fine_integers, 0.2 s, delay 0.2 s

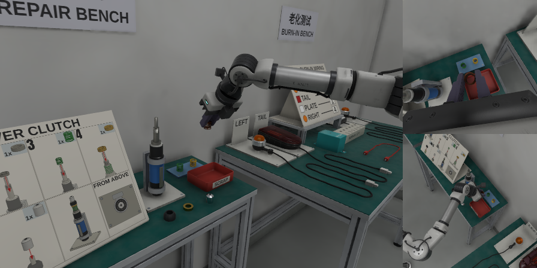R 883 -15 958, 62 9 -78, 15 -99 0, 23. Camera 155 354 1204, 85 -41 -33, -42 -91 4
88262,-1492,95791,-29059,-2226,-10329,2282

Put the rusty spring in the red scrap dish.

88519,-3001,86188,-29143,-1980,-10431,4
